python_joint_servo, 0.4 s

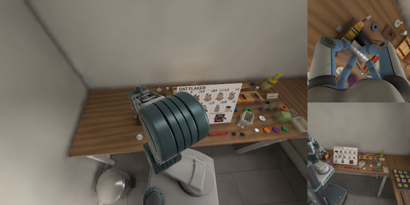R joints -76 39 -8 146 11 22 105, 378 294 153, 38 6 -92, 26 -96 4, 63, tips 0 -41 157, 20 0 151, 0 42 158, -20 0 151. Torso joints 587. Base. Head 10 55. Camera 11 176 768, 56 10 -82, 17 -98 0
arm.servo_j([-1.327, 0.680, -0.146, 2.556, 0.194, 0.377, 1.841])
arm.gripper.move(0.063)
arm.move_thumb(0.000, -0.041, 0.157)
arm.move_index(0.020, 0.000, 0.151)
arm.move_middle(0.000, 0.042, 0.158)
arm.move_ring(-0.020, 0.000, 0.151)
torso.move(0.587)
base.move(0.000, 0.000, 0.000)
head.move(0.175, 0.961)

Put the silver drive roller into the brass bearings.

arm.servo_j([-1.360, 0.794, -0.143, 2.556, 0.133, 0.354, 1.801])
arm.gripper.move(0.049)
arm.move_thumb(0.000, -0.027, 0.154)
arm.move_index(0.019, 0.000, 0.151)
arm.move_middle(0.000, 0.017, 0.149)
